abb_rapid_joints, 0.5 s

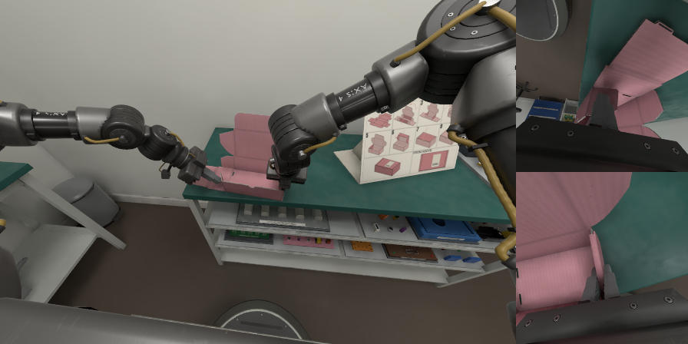R joints 119 -3 -122 111 -60 -6 25, 525 -39 43, 43 -4 -90, -9 -100 0, 8. L joints 109 51 -121 116 -33 12 73, 507 192 44, 13 -60 -79, 99 11 8, 0. Torso joints 587. Base. Head 6 46. Camera 130 10 484, 70 7 -71, 11 -99 0
T_ROB_R: MoveAbsJ [119.2,-2.8,-122.4,110.8,-59.9,-6.5,25.3], vmax, fine, tool0;
T_ROB_R: g_MoveTo 8.4;
T_ROB_L: MoveAbsJ [109.2,50.6,-120.6,116.0,-33.1,12.3,73.3], vmax, fine, tool0;
T_ROB_L: g_MoveTo 0.0;
Set_torso [586.8];
Set_base [0.0,0.0,0.0];
Set_head [6.1,45.6];

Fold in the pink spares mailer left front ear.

T_ROB_R: MoveAbsJ [119.1,-2.7,-122.4,111.0,-59.6,-6.7,24.3], vmax, fine, tool0;
T_ROB_R: g_MoveTo 0.0;
T_ROB_L: MoveAbsJ [108.3,39.3,-120.2,106.9,-34.3,26.6,71.5], vmax, fine, tool0;
T_ROB_L: g_MoveTo 0.5;
